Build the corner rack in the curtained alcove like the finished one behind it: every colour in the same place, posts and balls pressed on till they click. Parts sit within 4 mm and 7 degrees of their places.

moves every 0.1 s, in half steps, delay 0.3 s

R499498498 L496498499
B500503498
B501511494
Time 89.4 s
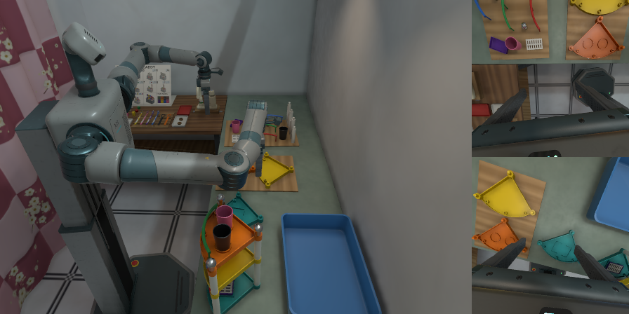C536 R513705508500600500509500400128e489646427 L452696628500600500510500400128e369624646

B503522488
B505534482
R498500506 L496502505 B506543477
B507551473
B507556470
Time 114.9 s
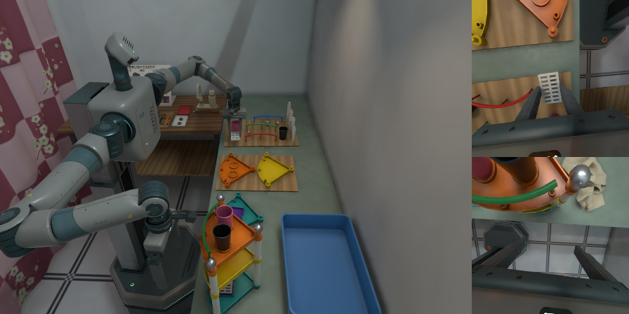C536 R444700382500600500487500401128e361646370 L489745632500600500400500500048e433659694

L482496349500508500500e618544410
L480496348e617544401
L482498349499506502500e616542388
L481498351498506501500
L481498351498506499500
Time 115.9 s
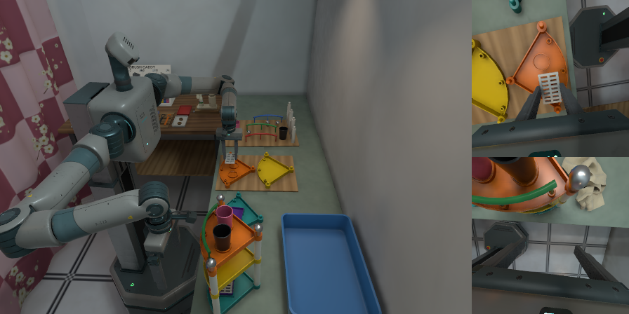C536 R444700381500600500487500401128e361646370 L483744572500600500400500509048e476676657

L481496351498508499500
L481496351498508499500
L481496351498508499500
L481496351498508499500
L481498351498508499500
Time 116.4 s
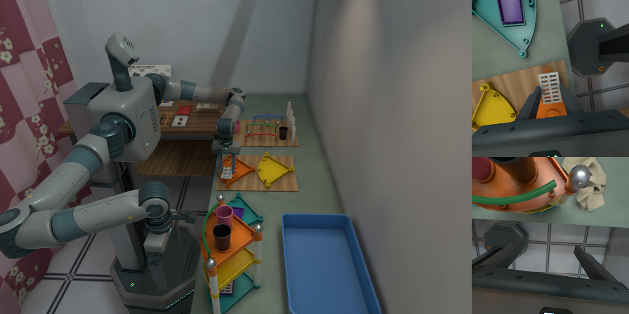C536 R444700381500600500487500401128e361646370 L480743542500600500401500514048e490682626

L482498355
L483498374498506499500
L486496398
L491496437
L494498469498502499500
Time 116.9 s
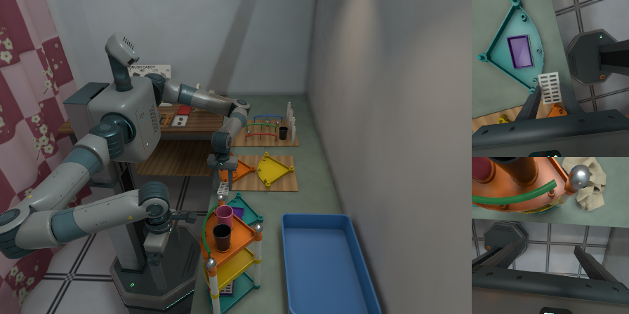C536 R444700381500600500487500401128e361646370 L476743513500600501402500519048e494684595

hold
hold
hold
hold
hold
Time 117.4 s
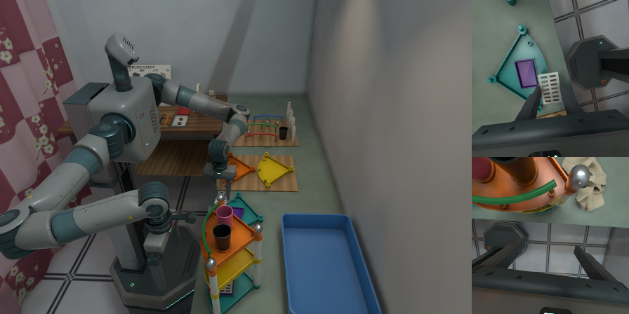C536 R444700381500600500487500401128e361646370 L475743499500600500402500521048e494684582

hold
L499498504
hold
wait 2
L516500488
L533504472
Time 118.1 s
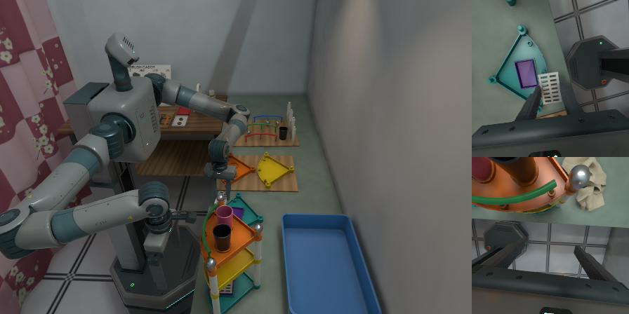C536 R444700381500600500487500401128e361646370 L475743499500600500402500522048e494684582

L555508454
L564512444501500498500
L564516446501500498500
L555518456
L538528469
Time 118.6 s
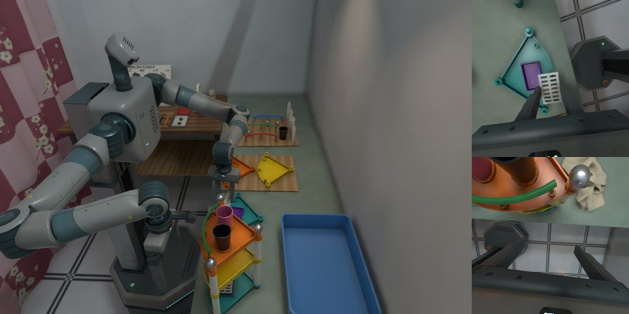C536 R444700381500600500487500401128e361646370 L480744495500600500402500522048e493684579

L524534482
L510540493e493512488
L502536499
L500532500
L498526501
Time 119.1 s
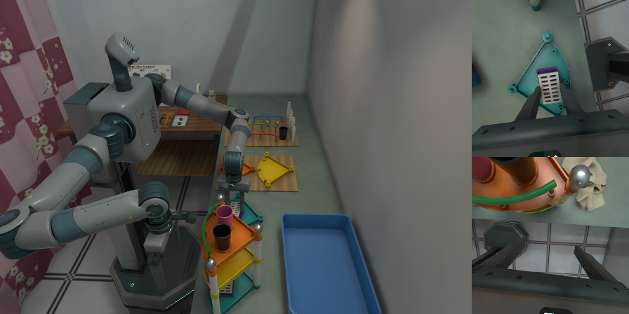C536 R444700381500600500487500401128e361646370 L490750487500600501402500522048e492683572

hold
L499508502
hold
hold
hold
